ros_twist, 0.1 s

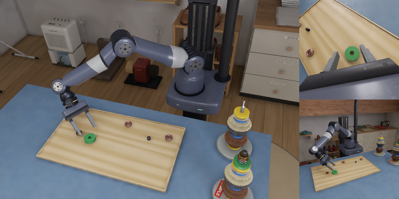R 517 -363 72, 35 61 -71, 87 -49 0, 63. Base. Camera 1192 248 1017, -67 -29 -68, -34 94 -6

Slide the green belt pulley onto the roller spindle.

twist: {linear: {x: 0.000, y: 0.000, z: 0.000}, angular: {x: -0.02, y: 0.03, z: 0.02}}
gripper: {position: 0.063}
cmd_vel: {linear: {x: 0.000, y: 0.000}, angular: {z: 0.00}}
